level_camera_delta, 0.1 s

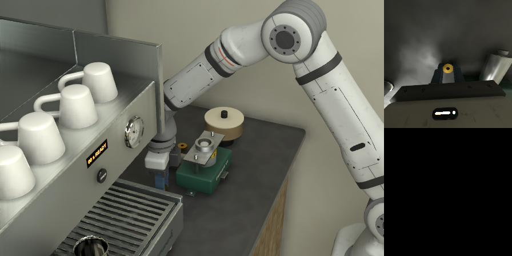R -76 851 1060, 0 100 0, 20 0 98, 23. Base. Camera 864, 0 54 84, 100 0 0

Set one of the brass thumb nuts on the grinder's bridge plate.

R500482500500465500492 B500500500
